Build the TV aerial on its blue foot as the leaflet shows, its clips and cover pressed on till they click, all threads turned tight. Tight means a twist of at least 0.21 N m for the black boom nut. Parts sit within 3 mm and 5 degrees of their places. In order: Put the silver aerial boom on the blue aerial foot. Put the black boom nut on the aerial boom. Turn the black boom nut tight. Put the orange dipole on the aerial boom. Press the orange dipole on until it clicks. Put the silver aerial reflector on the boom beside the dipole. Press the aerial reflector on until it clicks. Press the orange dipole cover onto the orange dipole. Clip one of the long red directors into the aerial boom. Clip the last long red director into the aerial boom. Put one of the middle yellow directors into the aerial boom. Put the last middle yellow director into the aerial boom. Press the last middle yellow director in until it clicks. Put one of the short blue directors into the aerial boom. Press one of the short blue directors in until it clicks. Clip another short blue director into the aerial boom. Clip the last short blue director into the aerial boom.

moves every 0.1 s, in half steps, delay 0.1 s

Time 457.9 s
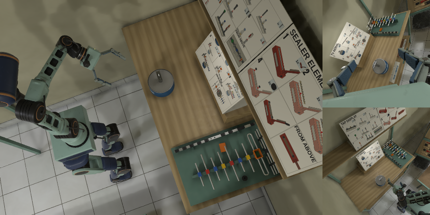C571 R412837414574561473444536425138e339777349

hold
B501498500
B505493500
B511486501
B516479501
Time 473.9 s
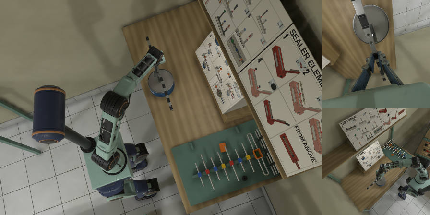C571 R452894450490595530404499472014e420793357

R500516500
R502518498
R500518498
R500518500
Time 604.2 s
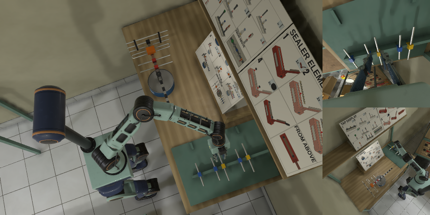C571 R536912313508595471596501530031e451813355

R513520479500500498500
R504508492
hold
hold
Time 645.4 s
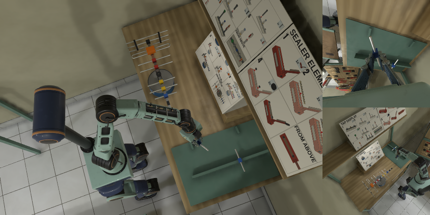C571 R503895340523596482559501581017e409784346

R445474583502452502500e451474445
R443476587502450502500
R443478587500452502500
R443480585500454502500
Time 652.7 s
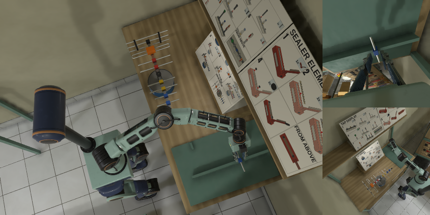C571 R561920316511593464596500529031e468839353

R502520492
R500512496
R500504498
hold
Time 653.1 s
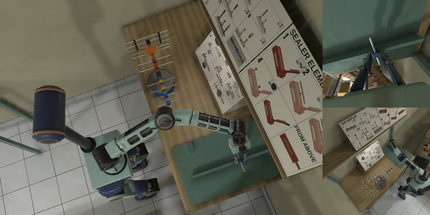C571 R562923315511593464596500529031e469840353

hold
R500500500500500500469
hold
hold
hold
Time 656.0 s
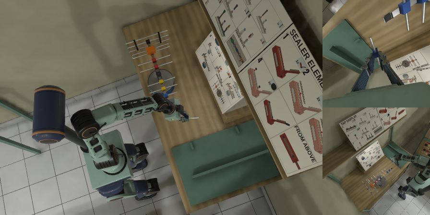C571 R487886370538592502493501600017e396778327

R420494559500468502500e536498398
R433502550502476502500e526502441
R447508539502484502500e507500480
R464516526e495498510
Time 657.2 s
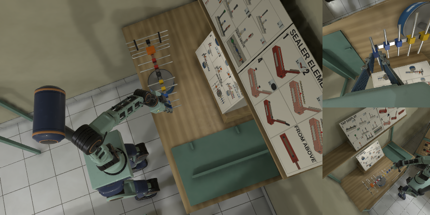C571 R470891382536593509473501596017e398777320

R500528500
R500526500500500500500
R500522500
R500520502
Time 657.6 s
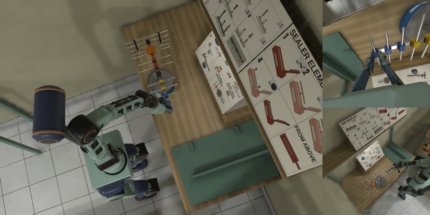C571 R470896382537593509473501596017e394778328

R500524502
R498526502
R496522504
R494510506
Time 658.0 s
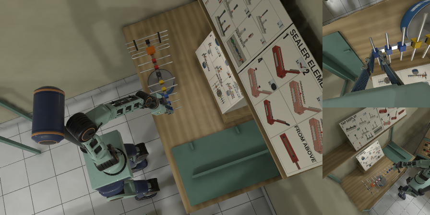C571 R470897382537592509474501596017e393778330

R496500506
R496498500
R498496500
hold
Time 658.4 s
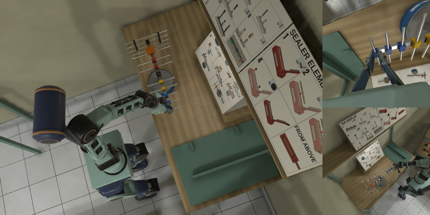C571 R470896382537592509473501596017e394778327

hold
R498496502500500502528
hold
hold
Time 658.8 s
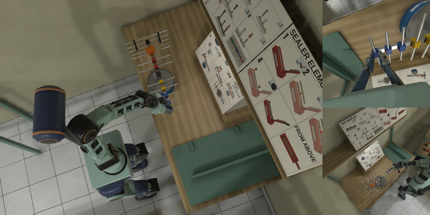C571 R470896383537593509473501596025e394778327

R498498498
hold
hold
R496492500
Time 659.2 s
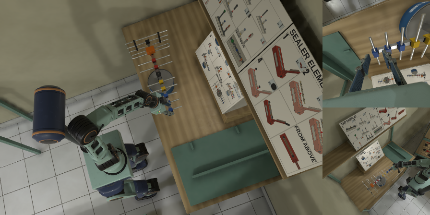C571 R470896382536593509473501596045e394777326

R488476497
R480456495e563502392
R476436493e570512376
R474422492e551518391
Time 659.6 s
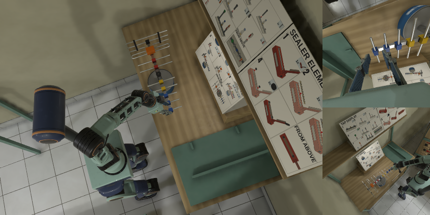C571 R466887381536593510473501596045e405778307

R473418490e529518416
R473430490e518514441
R478448493e510510463
R488472497e503506484
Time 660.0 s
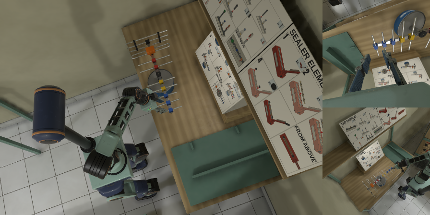C571 R461872380536593510473500596045e411782292

R494486500e500502496
hold
hold
hold
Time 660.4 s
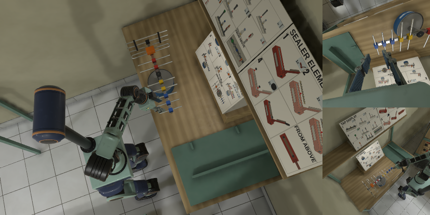C571 R460870379536593509473501596045e411782291

hold
hold
hold
hold
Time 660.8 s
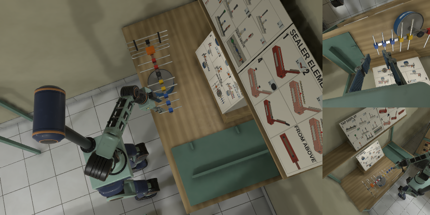C571 R460870379536593509473501596045e411782291

hold
hold
hold
hold
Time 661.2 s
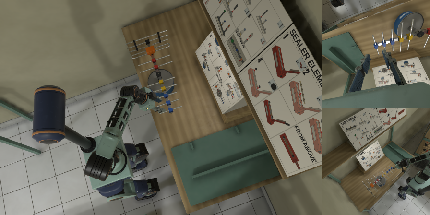C571 R460870379536593509473501596045e411782291

done
